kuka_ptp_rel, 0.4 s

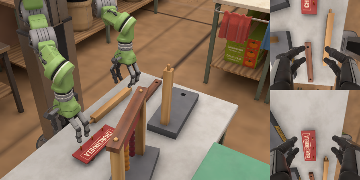R joints 32 -18 78 44 133 130 -79, 434 -420 138, 0 0 -100, -100 0 0, 96, tips 18 -56 146, 18 56 147, -18 56 147, -18 -56 147. L joints -36 -21 84 40 44 -119 78, 428 -74 150, 5 -12 -99, -100 -2 -5, 52, tips 19 34 146, 18 -34 147, -18 -34 147, -18 34 146. Torso joints 721. Base. Camera 1057 -936 873, -45 67 -59, 83 55 -1

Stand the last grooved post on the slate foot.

R: GRIP(96.3)
L: PTP_REL {A1 -13.99, A2 14.71, A3 -10.94, A4 -16.23, A5 -8.86, A6 -4.89, A7 14.16}
L: GRIP(52.8)
